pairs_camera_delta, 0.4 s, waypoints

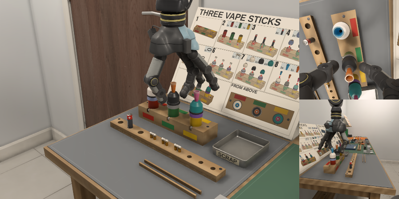R 61 -18 866, 3 91 42, 87 -23 44, 42, tips 0 -34 176, 30 111 168, 0 31 178, -30 111 167. Camera 448, -3 -91 -42

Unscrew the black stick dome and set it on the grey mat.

position x=+0 y=+0 z=+0 rotation rx=+1.7 ry=+37.3 rz=+16.7 grip=-9 thumb thumb_x=+0 thumb_y=+5 thumb_z=+0 index index_x=+0 index_y=+14 index_z=-11 middle middle_x=+0 middle_y=-5 middle_z=+0 ring ring_x=+0 ring_y=+14 ring_z=-11
